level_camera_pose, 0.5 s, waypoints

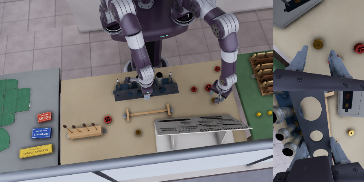R -12 1174 509, 0 100 0, 12 0 -99, 56. L 379 1303 531, 0 100 1, -79 0 61, 54. Base. Camera 2162, -5 91 40, 100 5 0
R497794377500600500512500401056 L595826383500600501421500561054 B500500500

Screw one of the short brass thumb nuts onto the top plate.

R495794392500600500512500401046 L594831381
